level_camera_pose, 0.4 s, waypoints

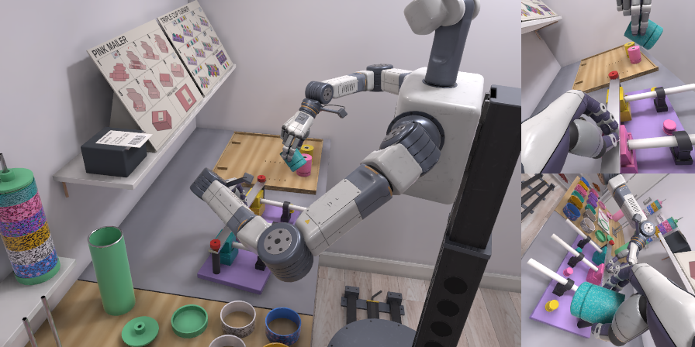R 110 644 1241, -27 96 -3, -46 -16 -87, 50, tips 16 14 125, 23 79 125, 6 79 125, -10 43 56, -22 42 51. L -48 737 1074, 34 93 17, -1 18 -98, 3, tips 16 -38 124, 24 -56 126, 7 -56 125, -10 -41 66, -21 -39 59. Base. Camera 861, 1 50 87, 100 -1 0
R528661560473596497454484413050t500500500i500500500m500500500r500500500l500500500 L488684518534593517499518402003t500500500i500500500m500500500r500500500l500500500 B500500500

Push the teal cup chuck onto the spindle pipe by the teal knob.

R526669528497597477458478412036t502530493i499485498m500484496r500501500l501499501 L488689518535593516499517401024t490518502m500494503l501500500
